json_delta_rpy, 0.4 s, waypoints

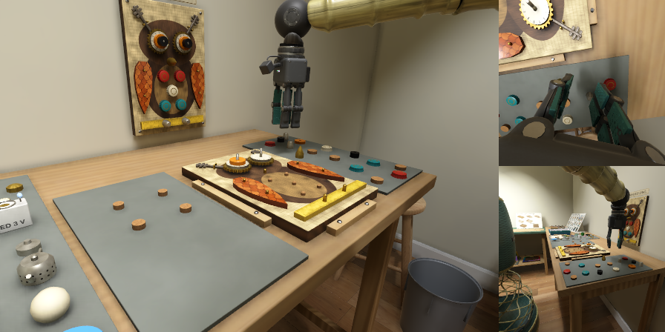R 768 -364 875, 0 0 -100, 91 -42 0, 41. Camera 288 202 1008, 69 -64 -34, -67 -74 3

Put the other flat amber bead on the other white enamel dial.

{"arm": {"position": {"x": 31.9, "y": -109.9, "z": -9.5}, "rotation": {"roll": -0.4, "pitch": -0.1, "yaw": -0.1}}}
